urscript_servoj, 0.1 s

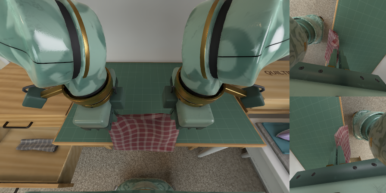R joints 129 28 -90 138 138 -101 50, 320 -80 1025, 17 1 -99, -99 0 -17, 2. L joints 135 28 -96 139 137 -93 45, 318 85 1023, 15 0 -99, 99 0 15, 8. Torso joints 253. Base. Head 0 52. Camera 178 0 1281, 62 0 -78, 0 -100 0
servoj([2.2473, 0.4855, -1.5730, 2.4076, 2.4018, -1.7555, 0.8763]) # right
rq_move(251) # right
servoj([2.3576, 0.4940, -1.6773, 2.4176, 2.3914, -1.6267, 0.7832]) # left
rq_move(236) # left
set_torso([0.253])
set_base([0.000, 0.000, 0.0000])
set_head([0.0017, 0.9006])

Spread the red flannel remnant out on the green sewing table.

servoj([2.1480, 0.4994, -1.6113, 2.3654, 2.2774, -1.7893, 0.8464]) # right
servoj([2.2757, 0.4991, -1.7324, 2.3795, 2.2531, -1.6365, 0.7584]) # left
rq_move(237) # left
set_torso([0.254])
set_base([0.000, 0.000, -0.0002])
set_head([0.0017, 0.9019])
